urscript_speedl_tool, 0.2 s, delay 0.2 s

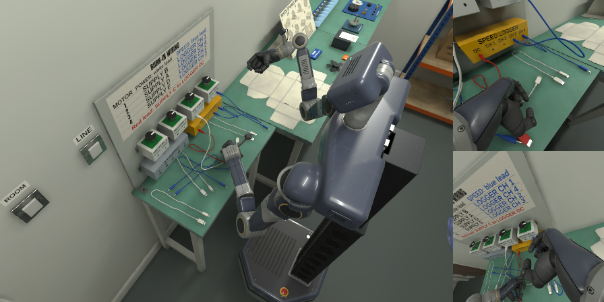R 135 844 1044, -54 48 -69, -67 26 70, 6, tips 17 32 106, 18 63 108, 6 43 74, -10 40 66, -21 39 60. L 86 1173 842, 45 87 20, 56 -11 -82, 6, tips 17 -32 107, 18 -62 108, 6 -43 75, -10 -40 67, -22 -39 59. Base. Camera 1216, 2 81 59, 100 -2 0

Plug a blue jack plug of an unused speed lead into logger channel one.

speedl(in_tool([0.000, 0.000, 0.000, 0.00, 0.00, 0.00]), a=5) # right
rq_move(237) # right
set_thumb([0.000, 0.000, 0.000]) # right
set_index([0.000, 0.000, 0.000]) # right
set_middle([0.000, 0.000, 0.000]) # right
set_ring([0.000, 0.000, 0.000]) # right
set_little([0.000, 0.000, 0.000]) # right
speedl(in_tool([-0.101, 0.099, -0.005, -0.13, -0.06, 0.80]), a=5) # left
rq_move(240) # left
set_thumb([0.000, 0.000, 0.000]) # left
set_index([0.000, 0.000, 0.000]) # left
set_middle([0.000, 0.000, 0.000]) # left
set_ring([0.000, 0.000, 0.000]) # left
set_little([0.000, 0.000, 0.000]) # left
set_base([0.000, 0.000, 0.00])
